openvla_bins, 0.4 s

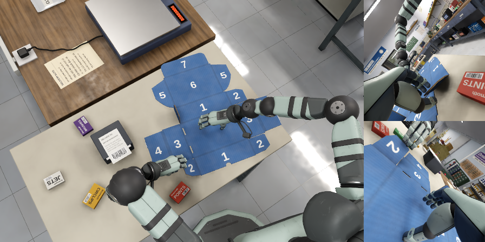R 117 25 1276, -18 36 92, -98 -6 -17, 72, tips 13 -3 105, 18 82 105, 3 82 105, -10 82 102. L -8 173 1181, 36 17 92, -82 52 23, 20, tips 13 -23 104, 18 -56 105, 3 -56 105, -10 -56 102. Base. Camera 1210, 3 -37 -93

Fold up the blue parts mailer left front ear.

128 128 128 128 128 128 182 128 128 128 128 128 128 128 128 128 128 128 128 137 133 147 128 128 128 68 128 128 128 128 128 128 128 128 128 128 128 128 128 128 128
